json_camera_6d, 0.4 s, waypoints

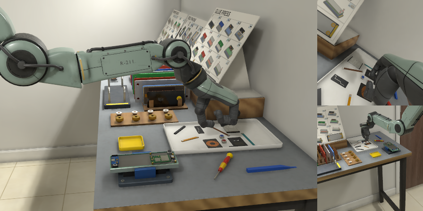R 166 63 913, 4 92 40, 99 -9 10, 5, tips 22 39 129, 24 73 130, 8 52 90, -13 49 80. Base. Camera 425, 0 -94 -35
{"arm": {"position": [0.166, 0.063, 0.913], "rotation": [-0.127, -0.391, 0.912, 0.991, -0.090, 0.100], "gripper": 0.005, "thumb": [0.022, 0.039, 0.129], "index": [0.024, 0.073, 0.130], "middle": [0.008, 0.052, 0.090], "ring": [-0.013, 0.049, 0.080]}, "base": [0.000, 0.000, 0.000]}

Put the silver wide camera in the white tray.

{"arm": {"position": [0.054, 0.090, 0.809], "rotation": [-0.143, -0.358, 0.923, 0.989, -0.077, 0.123], "gripper": 0.003, "thumb": [0.022, 0.039, 0.129], "index": [0.023, 0.073, 0.130], "middle": [0.007, 0.052, 0.089], "ring": [-0.013, 0.049, 0.080]}, "base": [0.000, 0.000, 0.000]}
